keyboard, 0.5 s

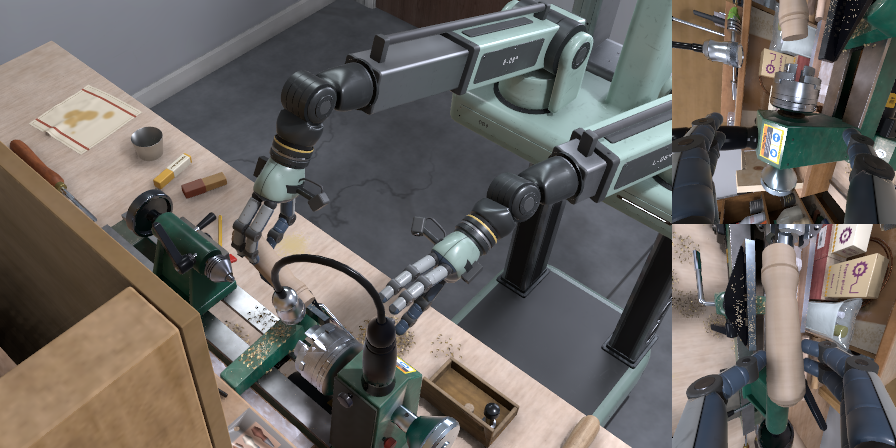R -125 870 748, -33 86 -38, -50 -50 -70, 33, tips 0 -25 144, 12 25 146, -12 26 146. L 79 888 637, -71 35 -60, 16 92 34, 126, tips 0 75 145, 12 -74 147, -12 -74 147. Camera 1222, -1 74 68, 100 1 0

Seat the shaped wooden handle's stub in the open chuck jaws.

R> a3 f11 s11 k2 q1 l3 x15 index 0 -1 -1 L> a23 f14 w31 k8 e5 l4
